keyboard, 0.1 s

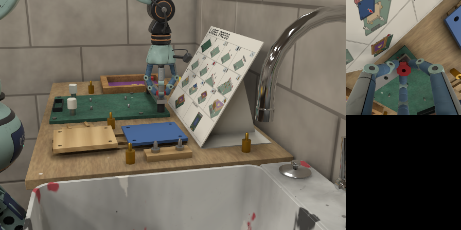R -34 314 1221, 1 100 1, -86 1 -52, 25, tips 0 -18 146, 18 11 146, -19 10 146. Base. Camera 391, 0 30 95, 100 -1 0

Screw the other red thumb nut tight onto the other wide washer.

> e1 x15
